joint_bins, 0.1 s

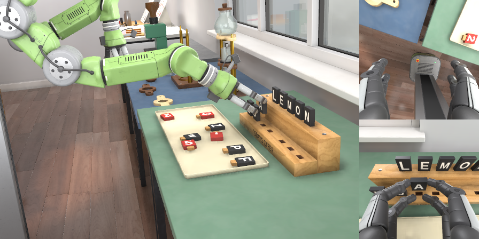R joints 17 -26 53 67 17 -47 94, 607 -343 100, 79 -18 -58, -21 -98 3, 31, tips 18 -24 147, 18 24 146, -18 14 144, -18 -14 144. L joints -4 -56 78 92 127 143 -136, 346 169 147, 6 -5 -100, 10 -99 5, 126, tips 18 74 147, 18 -74 147, -18 -74 147, -18 74 147. Torso joints 758. Base. Camera -14 -1406 460, 33 89 -31, 93 -36 -8

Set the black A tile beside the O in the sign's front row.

128 129 125 126 127 132 127 33 128 128 128 128 128 128 128 128 128 128 128 128 128 128 128 128 128 128 128 255 128 128 128 128 128 128 128 128 128 128 128 128 128 128 128 128
